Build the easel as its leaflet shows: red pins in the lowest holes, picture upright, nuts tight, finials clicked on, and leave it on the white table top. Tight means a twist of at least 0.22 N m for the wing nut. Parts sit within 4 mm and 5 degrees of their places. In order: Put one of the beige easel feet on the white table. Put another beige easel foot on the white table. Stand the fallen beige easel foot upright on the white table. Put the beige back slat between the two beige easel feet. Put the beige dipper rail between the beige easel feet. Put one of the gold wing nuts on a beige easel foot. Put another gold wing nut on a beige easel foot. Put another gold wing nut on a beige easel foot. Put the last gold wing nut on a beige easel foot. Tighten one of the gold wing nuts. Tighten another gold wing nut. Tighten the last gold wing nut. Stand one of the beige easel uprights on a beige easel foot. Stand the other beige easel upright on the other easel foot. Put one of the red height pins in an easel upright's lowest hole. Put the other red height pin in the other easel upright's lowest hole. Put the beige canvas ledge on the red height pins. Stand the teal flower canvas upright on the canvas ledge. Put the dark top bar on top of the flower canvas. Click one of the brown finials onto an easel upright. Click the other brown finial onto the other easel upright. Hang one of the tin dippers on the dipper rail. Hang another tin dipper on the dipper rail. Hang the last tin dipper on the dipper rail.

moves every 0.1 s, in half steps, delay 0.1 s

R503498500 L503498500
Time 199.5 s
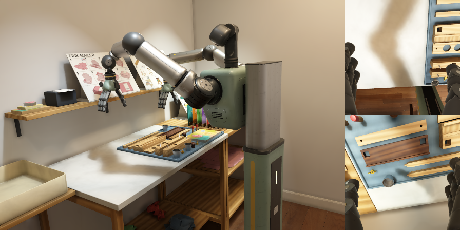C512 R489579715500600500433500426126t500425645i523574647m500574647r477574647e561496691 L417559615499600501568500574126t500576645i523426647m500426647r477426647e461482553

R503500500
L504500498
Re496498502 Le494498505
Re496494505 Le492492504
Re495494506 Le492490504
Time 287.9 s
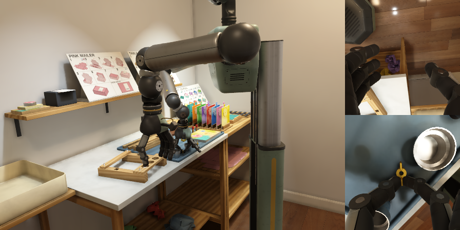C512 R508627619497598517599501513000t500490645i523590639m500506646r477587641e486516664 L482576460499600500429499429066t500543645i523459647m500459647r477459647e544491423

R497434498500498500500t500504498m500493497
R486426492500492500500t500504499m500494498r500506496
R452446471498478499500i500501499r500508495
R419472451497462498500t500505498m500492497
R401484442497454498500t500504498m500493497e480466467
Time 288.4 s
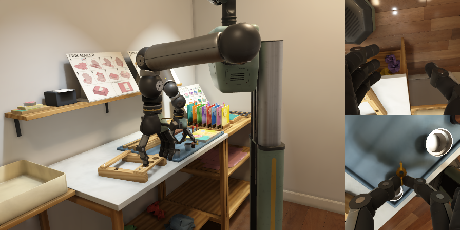C512 R498613613495599515596500529000t500490645i523589639m500507647r477590639e482505662 L482576460499600500429499429066t500543645i523459647m500459647r477459647e544491423

R398488442497454498500i500499500e480468460
R399488441497454498500t500505498i500498501m500492496
R401486439496454499500t500506498i500496502m500490496
R402484440497454500500t500507497i500494503m500489495r500498501
R401486442499452502500t500508497i500493504m500488495
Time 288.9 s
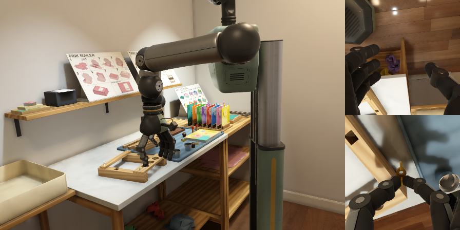C512 R470610596492599510574499567000t500490645i523586641m500506647r477591638e477498650 L482576460499600500429499429066t500543645i523459647m500459647r477459647e544491423

R399486441499452502500i500493503m500487494r500498501
R399486441498452503500
R399486441498452503500i500497501e488484433
R399486441499452502500i500499501
R402484440500454503500
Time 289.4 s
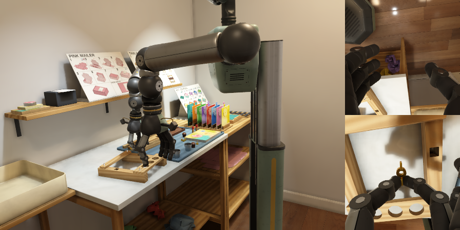C512 R441606579488599505538500593000t500490645i523579644m500506647r477585643e474494633 L482576460499600500429499429066t500543645i523459647m500459647r477459647e544491423

R402486440501452506500
R408490445501456506500
R416496451499460504500
R436514461499468504500
R457532477500480503500e518560441
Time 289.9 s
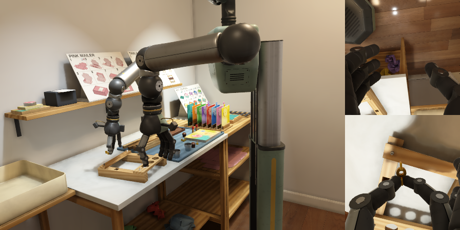C512 R418605564484599500502501600000t500490645i523578645m500506647r477585643e475496615 L482576460499600500429499429066t500543645i523459647m500459647r477459647e544491423

R482534491500490503500e514558465
R497528500e509540479
R500514503t500507497i500499500m500489495r500504497e507522488
Rt500504498i500501500m500493497r500505497
Ri500505498m500494497r500507495
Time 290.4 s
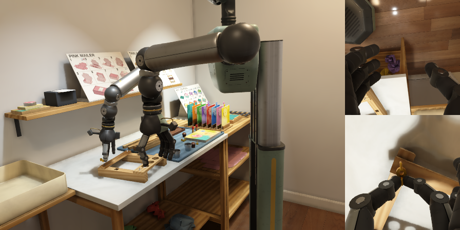C512 R414612562483599499495500600000t500490645i523578645m500506647r477584643e478506606 L482576460499600500429499429066t500543645i523459647m500459647r477459647e544491423

Ri500507497r500508495
Ri500506496r500506495
Ri500505497r500506496
R504498505
R504496505
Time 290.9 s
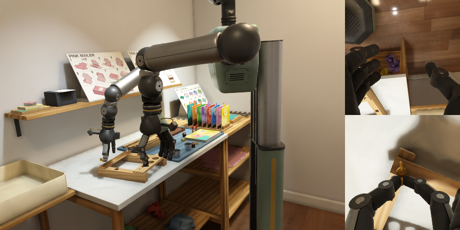C512 R414612562483599499495500600000t500490645i523586641m500507647r477591639e477506606 L482576460499600500429500429066t500543645i523459647m500459647r477459647e544491423

hold
hold
hold
R504506501506500502500
R506510499512500501500
R505512496512500501500
